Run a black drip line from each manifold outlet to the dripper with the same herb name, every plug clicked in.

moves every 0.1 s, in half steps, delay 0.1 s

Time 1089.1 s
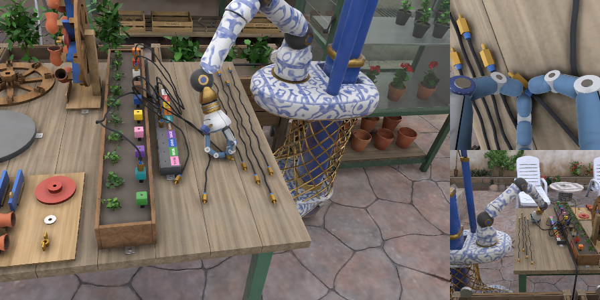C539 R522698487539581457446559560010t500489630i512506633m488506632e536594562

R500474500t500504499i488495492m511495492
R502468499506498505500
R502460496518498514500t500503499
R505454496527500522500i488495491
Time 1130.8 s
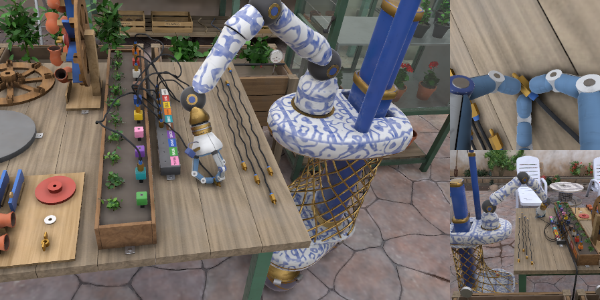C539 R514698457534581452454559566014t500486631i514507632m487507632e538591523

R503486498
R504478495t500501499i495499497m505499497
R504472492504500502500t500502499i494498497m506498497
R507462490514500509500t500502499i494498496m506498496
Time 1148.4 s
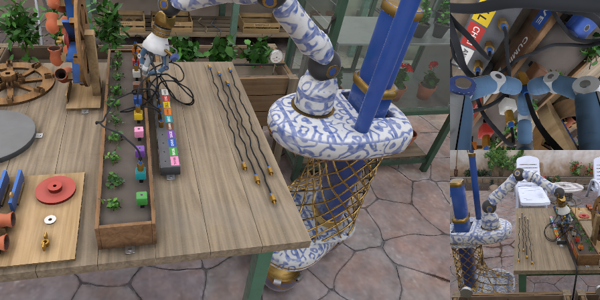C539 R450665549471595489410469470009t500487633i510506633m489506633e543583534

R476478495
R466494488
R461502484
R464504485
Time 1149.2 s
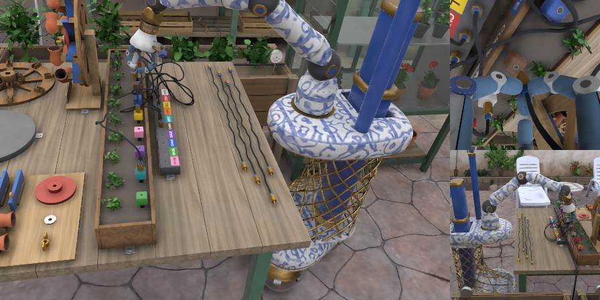C539 R441662546471595489410469470009t500488633i511506633m490506633e537589534

R500500500
R500502500500500497500
R501504502502500496500
R501506502504500495500
R500506500502500493500
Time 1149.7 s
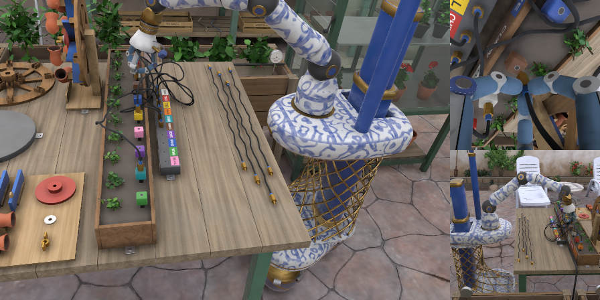C539 R441662546473596489409471470009t500488633i511506633m490506633e536589534

R500508500
R500508500
R500504500
R500504500
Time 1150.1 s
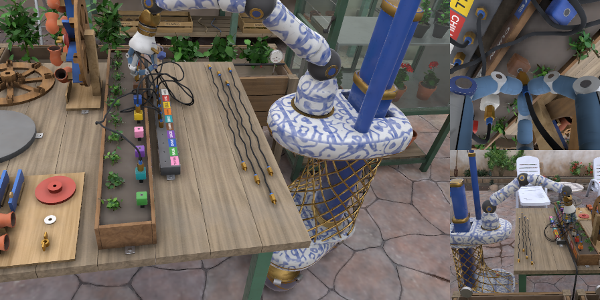C539 R441664546476597490408474470009t500488633i511506633m490506633e534591534

R500506500
R502506499
R500506500
R500506500
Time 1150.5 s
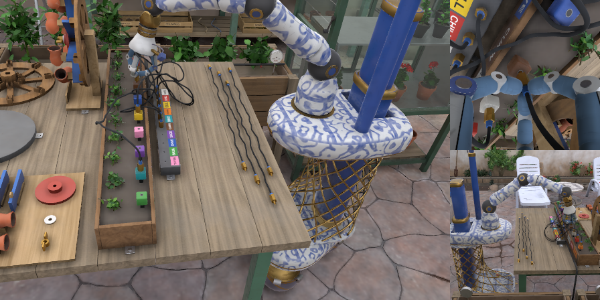C539 R441665546476597491408474470009t500488633i511506633m490506633e534591534

R500508500i492495494m510494493
R500500500t500507495i490494493m511494492
hold
hold
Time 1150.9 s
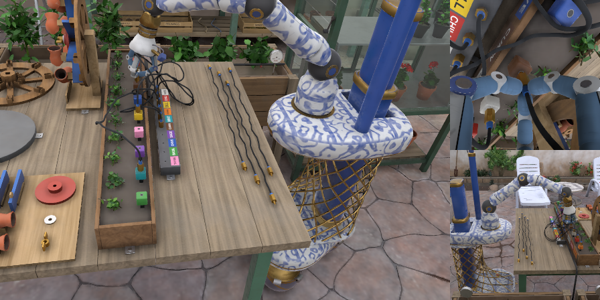C539 R441666546476596490408474470009t500488632i511506632m490506633e534591534

hold
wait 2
R502508499t500508495i489494492m512493491
R502514499t500513490i483490485m518489484
R500520500t500519484i476486475m525485474
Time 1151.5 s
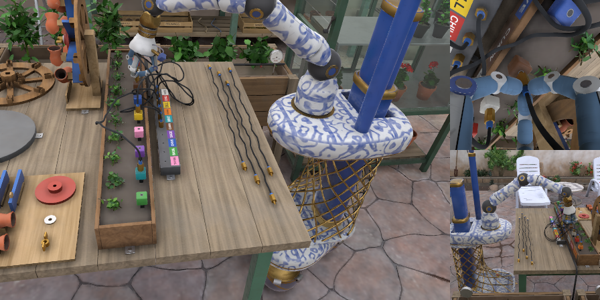C539 R441666546475596490408474470009t500488632i511506632m490506633e534591534

R499524498t500522481i473484470m528484469
R499528498500500497500t500523479i471483466m530482465
R499534498i471483467m530482465
R499540498t500523480
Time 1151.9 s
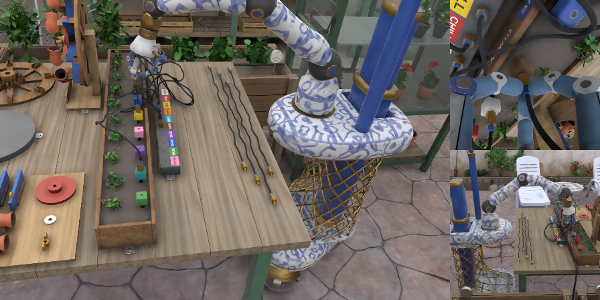C539 R441667546475596491408473470009t500489632i511507632m489507633e534592534

R499544498m530482466
R499540498
R500536500
hold
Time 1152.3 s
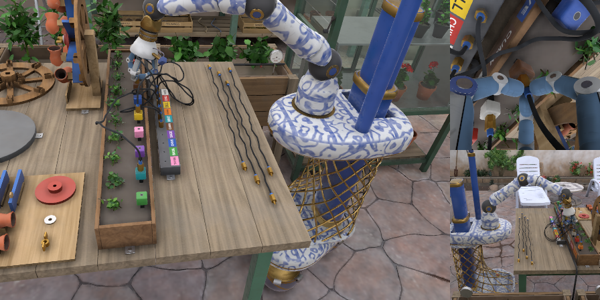C539 R441668546475596491408473470009t500490631i511508632m489508632e534592533

hold
R500518500t500512492i482489486m518488486
R502502499t500499500i499499500m501499500
R502494499i500501500m500501500
R500490500t500498499i501501500m499501500
R498486504t500497500i502501500m498501500
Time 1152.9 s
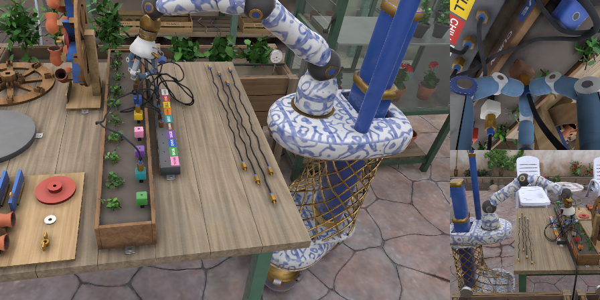C539 R442668546476597491408475470009t500490631i511508633m489508633e534592534

R494486509t500497500i503501500m498501500
R488482514t500492501i506503500m494502500
R483476520t500493502i505502500m494502500
R479466528i505501500
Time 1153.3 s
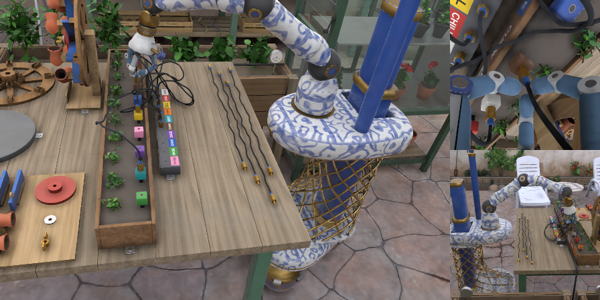C539 R440664548476597491408475470017t500485631i514510632m486510633e533592535

R477456530t500498501i504500500m498500500
R487440520500502500500
R500422507500502497500
R517410502500502497500
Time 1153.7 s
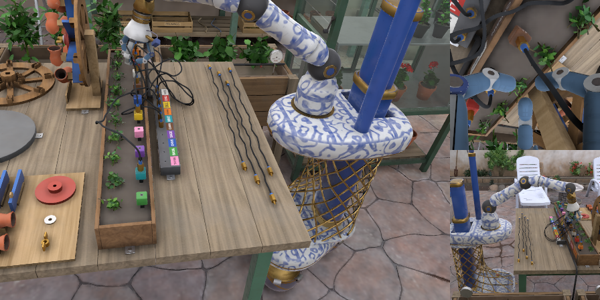C539 R436655553477597491408475470026t500480632i519510632m482511633e530595541

R530412500501504494500i500501500
R564432495502508489500
R596456488502510486500i499501499e566430458
R620470483501512484500i498500498
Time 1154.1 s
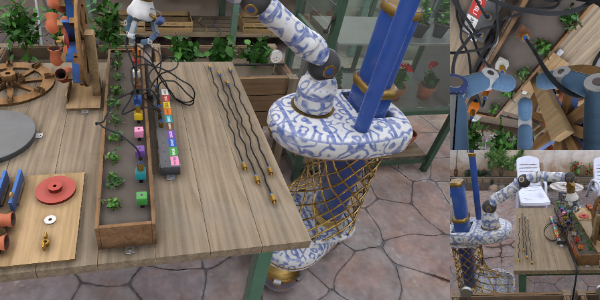C539 R443639553481598494406480473027t500479633i521511634m482511633e534590541

R625478484502512483500
R626482481502512483500i499495497
R628484474500514483500i499491496
R627488460496520481500i499487495
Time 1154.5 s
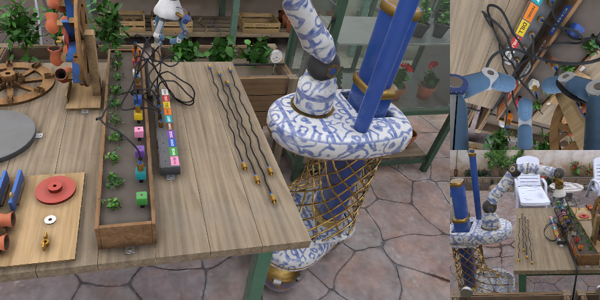C539 R469636550492600499402492482031t500479633i518522636m482510633e554574533

R620498447491526482500i500488495
R596526431488532481500i500498500
R582538419486538481500i501501501
R574542412484544482500e539488498
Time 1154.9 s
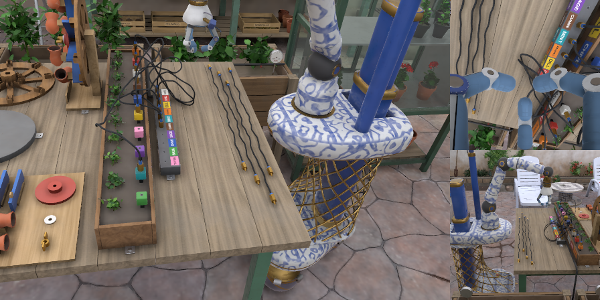C539 R494637539504600495400504502025t500479633i518509631m482510633e572565534

R566546408482546483500i500501501e533492498
R562548403481546484500
R564548405481548484500
R562552406481548482500
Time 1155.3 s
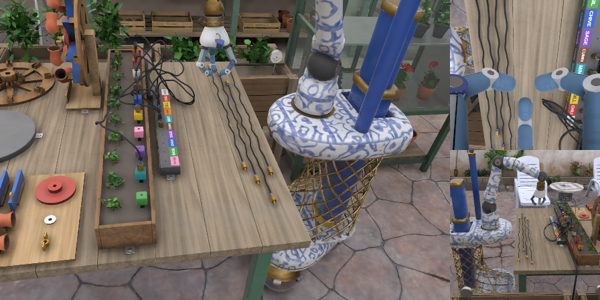C539 R510647519512597480408518534026t500479633i518510633m482510633e580562535

R559560408483548480500
R554570415484548479500
R550580423483546478500
R542592429484544475500
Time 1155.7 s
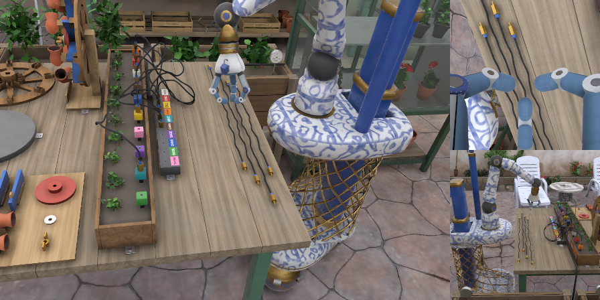C539 R523660499515592464429536561026t500479633i518510633m482510633e583562534

R535598436485544474500e458530431
R530598447488538477500e452538429
R523594460490532480500e448542434
R514580472491524484500
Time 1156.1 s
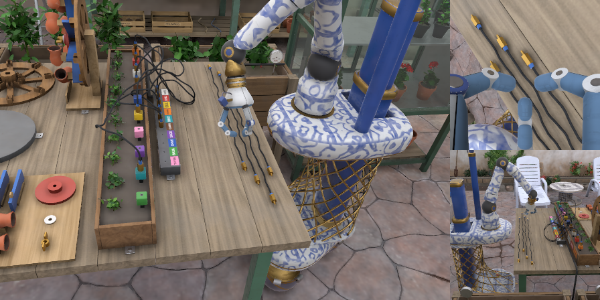C539 R532680485519584449459554574026t500479633i518510633m482510633e575568521

R507562482494516489500
R502534493498508494500
R502512499499504498500
hold
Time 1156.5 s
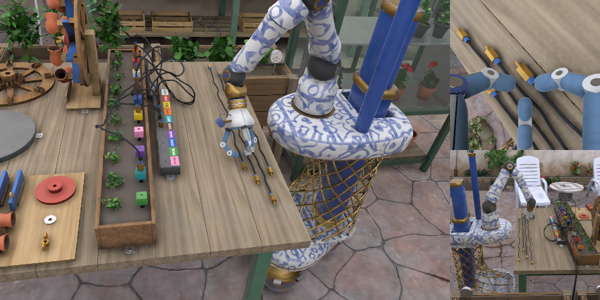C539 R534693480520580444474560576026t500479633i518510633m482510633e567575512

R500500500
R500500497503500500500
R505500486515508504500
R508504474528516507500
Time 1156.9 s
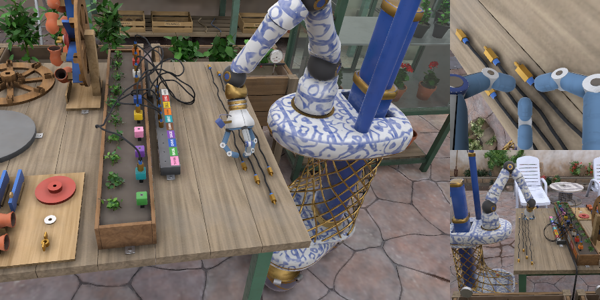C539 R534693480519581444474559576026t500479633i518510633m482510633e567575512

R508510474527518510500
R499516478522516509500
R476512485512520503500
R454506492506528501500
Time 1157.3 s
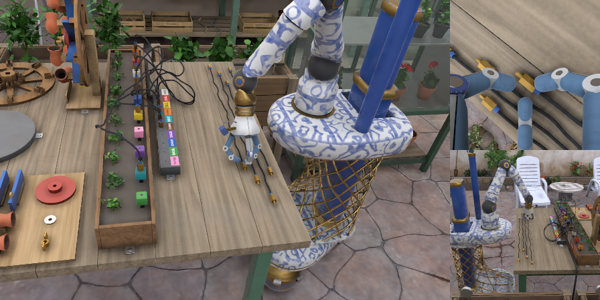C539 R535696475509590458482543589026t500479633i518510633m482510633e576573509

R444502495500530500500
R446498495496528501500
R472496506486518501500e485502506
R500494520476506501500
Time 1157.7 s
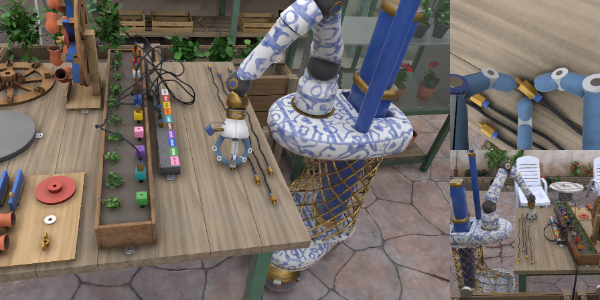C539 R524697473500591459501541591026t500479633i518510633m482510633e574576506

R508492524474500502500
R508494517477500502500
R504498509486500501500
hold
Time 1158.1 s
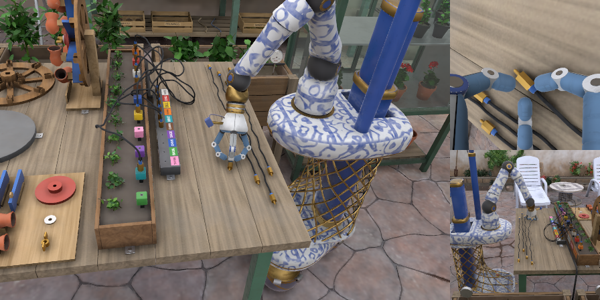C539 R524695477498582443503557582026t500479633i518510633m482510633e569575511

hold
hold
R501504494500504500500
R501510492501510502500
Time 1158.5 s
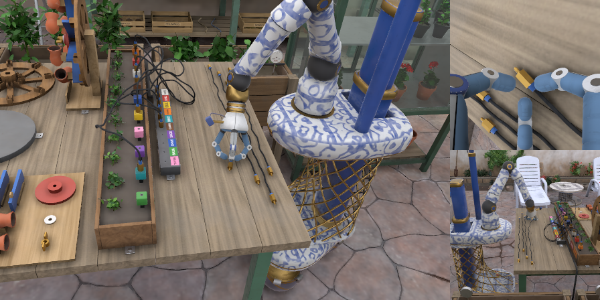C539 R524695477498581441503559581026t500479633i518510633m482510633e568575511

R502516493501508502500
R501518494500504500500
R499512496
R502504499500502500500
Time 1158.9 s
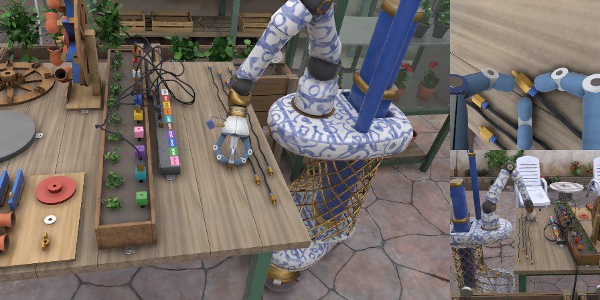C539 R525698476495581442507559581026t500479633i518510633m482510633e568577509

hold
Ri500501500
R499500498t500503500i497499500m502500501
Rt500505500i495498500m504499501
R499498498m504498500
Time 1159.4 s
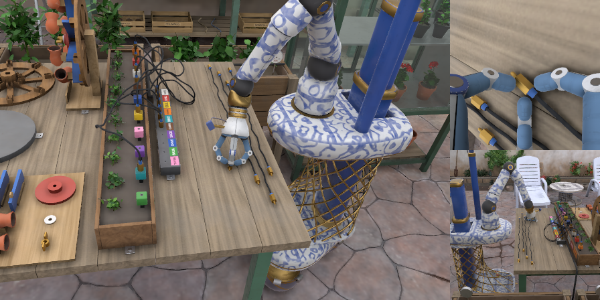C539 R525698476494581442508558581024t500480633i518510633m483509632e568577509

Rt500504500i495498500m505498500
R500500500t500504500i495498500m505498500
Rt500504500i499500500m500501500
R500502500t500502500i501501499m499501499
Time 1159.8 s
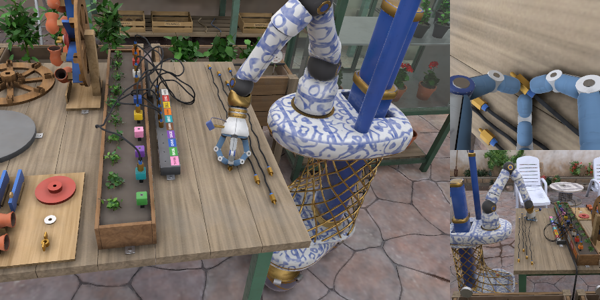C539 R524698475494581442508558581013t500486633i513507633m488507633e568577509

Rt500502498i495497496m505497496
R500502500t500502498m506496497
R500494500
R500486500t500502499i493497497m506497497
R500478500t500502499i493497496m506497496
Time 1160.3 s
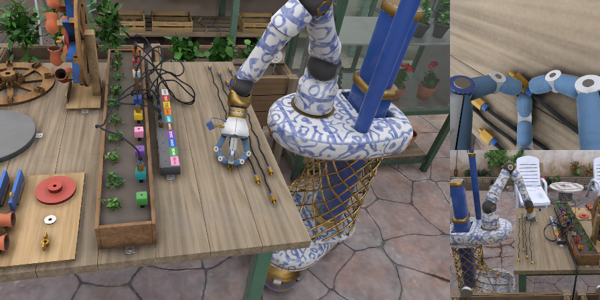C539 R524698475494581442508559581011t500487631i512506632m488506632e568576509

R502472499503500500500i493497495m507497495
R502464499516500498500t500503499i492497495m508497495
R500456497529500496500i491496494m509496494
R498450494536500495500t500504498m510496493e560478503
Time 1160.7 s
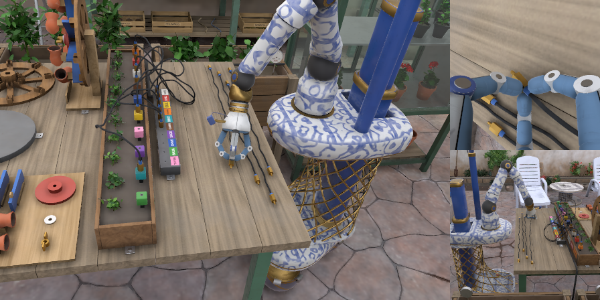C539 R525692475495584446508554584010t500488631i512506633m488506633e573572513

R496454495538500497500i490495493
R498472497524500499500i489495492m511495492
Rt500504497i488495491m512495491
Rt500504498
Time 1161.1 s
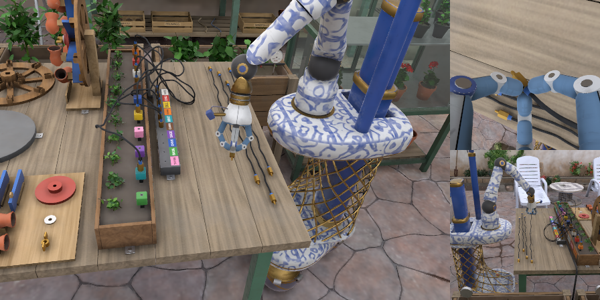C539 R525684475497594467509533594009t500488631i512506633m488506633e583569513

R500500500
hold
hold
hold
R479486518506478508500
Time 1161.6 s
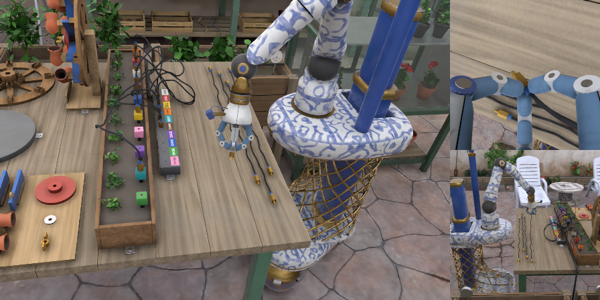C539 R525684475497595468509533594009t500489630i512506633m488506633e583569513

R458470537514454515500
R443460548517438520500t500502500m513495490
R437458552520430523500
R434458555520428523500
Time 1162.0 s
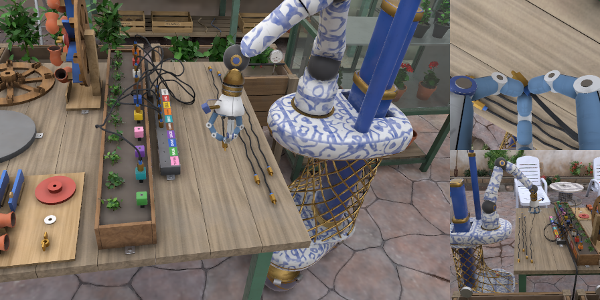C539 R517678482496596474477525594009t500489630i512506633m488506633e581568515

R432462553521428522500
R429470548521426522500t500506496i489495493m510495493
R424482545523426520500
R415500536523426518500
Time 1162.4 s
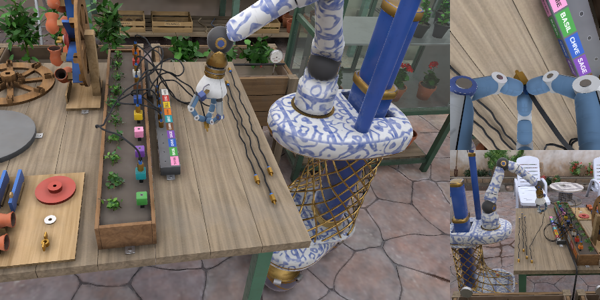C539 R501670494491598485427504569007t500489631i511505632m490505632e576568518

R410518527524428515500e441538474
R413530518521436512500m511495492
R420538507519446508500
R433540500515458506500t500503499i489495492
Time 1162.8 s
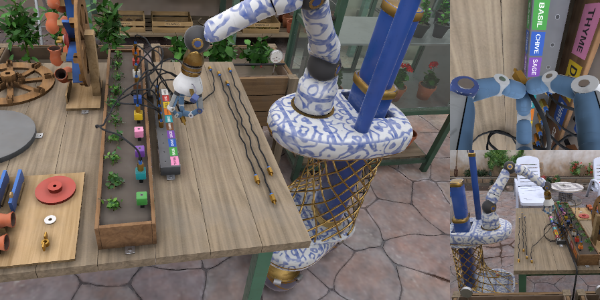C539 R482673500485599494403487521004t500492628i510504632m490504632e563576514

R448534497511470504500
R473520498505484504500
hold
hold
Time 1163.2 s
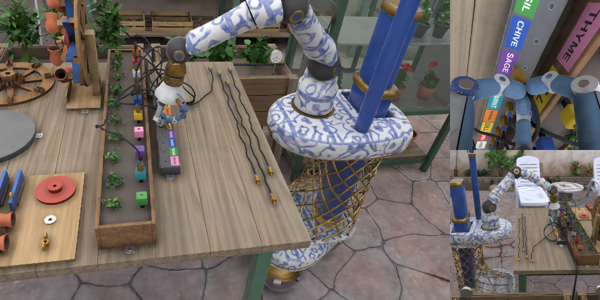C539 R470680500483599499401483496004t500492629i510504632m490504632e554584511

hold
R499500498502500513500
R497502500504500525500
R497504500507500532500
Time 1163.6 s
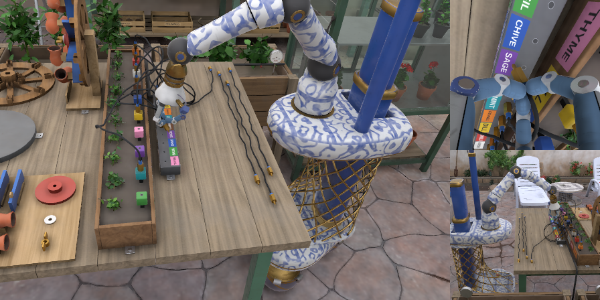C539 R470680500479598499402479496003t500492628i509504632m490503632e555583510

R496506501508500537500
R497504500505500534500
R498504501505500526500
R498504501504500515500
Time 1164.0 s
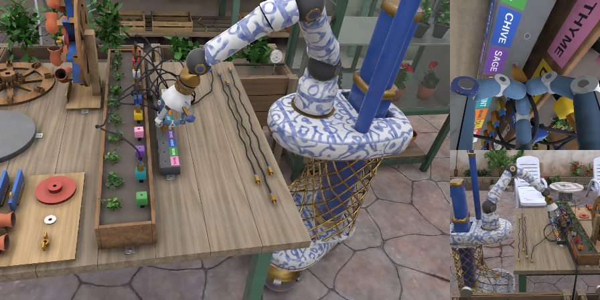C539 R468681500456590503410456495003t500492628i509504632m490503632e563580507

hold
hold
R500500500501500502500
R502502499504500509500
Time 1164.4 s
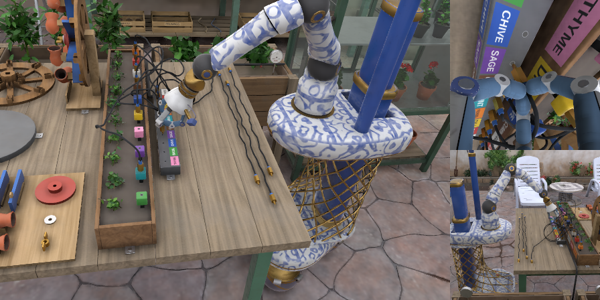C539 R468682500450586504414450494003t500492628i509504632m490503632e565580505

R503502500508500517500
R504502499508500517500
R504504502505500514500
R501506502
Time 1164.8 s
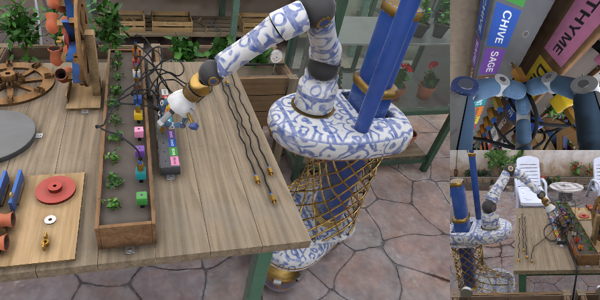C539 R468682500442581508419442492003t500492628i509504632m490503632e569582500

R500504500
R500504500
R500506500
R500506500
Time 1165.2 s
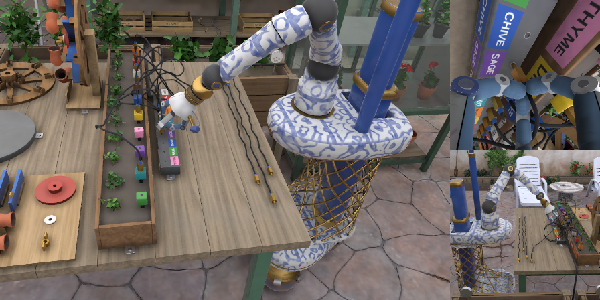C539 R468683500439579508421440491003t500492628i509504632m490503632e570583498

R500506500
R501508502
R500500500
hold
